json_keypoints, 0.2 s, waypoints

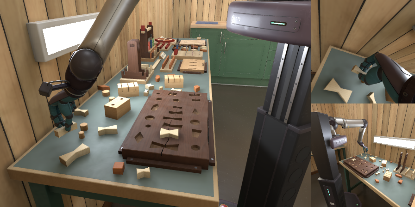R 607 -215 72, 1 0 -100, 57 -82 1, 7, tips 15 36 124, 24 58 125, 6 57 125, -10 42 56, -22 42 51. Base. Camera 583 432 429, -36 -83 -43, -92 40 -1
{"arm": {"points": [605.3, -215.4, 191.8, 599.2, -204.3, 71.7, 614.3, -226.1, 71.9], "thumb": [15.4, 36.0, 124.1], "index": [23.5, 58.1, 125.5], "middle": [6.5, 56.9, 125.4], "ring": [-10.3, 42.2, 56.2], "little": [-21.9, 41.6, 50.9]}, "base": [0.0, 0.0, 0.000]}

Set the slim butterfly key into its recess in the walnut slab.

{"arm": {"points": [547.9, -208.4, 201.0, 545.1, -200.2, 80.9, 552.8, -218.7, 81.2], "thumb": [16.2, 44.1, 122.1], "index": [22.7, 53.5, 124.1], "middle": [5.7, 52.9, 123.4], "ring": [-10.6, 42.1, 56.3], "little": [-21.5, 41.7, 50.6]}}
